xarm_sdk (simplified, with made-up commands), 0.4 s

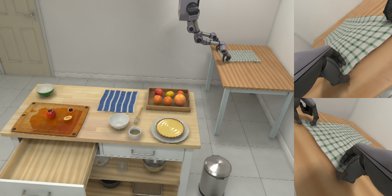R 520 -100 16, -4 15 -99, 87 49 4, 30, tips 15 24 125, 22 68 125, 5 70 125, -11 40 66, -27 38 59. L 503 166 15, 2 -6 -100, -99 11 -3, 31, tips 15 -23 124, 22 -68 125, 5 -70 125, -11 -40 66, -27 -38 60. Base. Camera -359 -2943 1452, -2 81 -58, 100 4 2
right.set_servo_cartesian([519.7, -100.3, 15.8, 177.9, -8.4, 119.8])
right.set_gripper_position(265)
right.move_thumb(15.1, 24.4, 124.5)
right.move_index(22.4, 68.3, 125.1)
right.move_middle(5.0, 70.4, 124.8)
right.move_ring(-11.3, 40.0, 66.1)
right.move_little(-27.0, 37.6, 59.5)
left.set_servo_cartesian([502.7, 166.5, 15.4, -178.3, -3.3, -96.5])
left.set_gripper_position(277)
left.move_thumb(14.9, -23.0, 124.4)
left.move_index(22.4, -68.5, 125.2)
left.move_middle(5.0, -70.2, 124.9)
left.move_ring(-11.3, -39.9, 65.8)
left.move_little(-27.0, -37.6, 59.5)
base.move(0.0, 0.0, 0.0)

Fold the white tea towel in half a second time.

right.set_servo_cartesian([514.9, -101.8, 10.5, 178.5, -8.6, 119.6])
right.set_gripper_position(200)
right.move_thumb(15.2, 30.5, 124.5)
right.move_index(22.2, 62.0, 125.2)
right.move_middle(5.0, 72.3, 124.8)
right.move_ring(-11.5, 40.0, 66.2)
right.move_little(-27.3, 37.5, 59.8)
left.set_servo_cartesian([498.8, 166.8, 10.7, -178.7, -3.4, -96.5])
left.set_gripper_position(179)
left.move_thumb(14.9, -28.2, 124.2)
left.move_index(22.2, -62.2, 125.2)
left.move_middle(5.0, -65.3, 124.8)
left.move_ring(-11.5, -39.9, 65.8)
left.move_little(-27.3, -37.4, 59.2)
base.move(0.0, -0.2, 0.0)
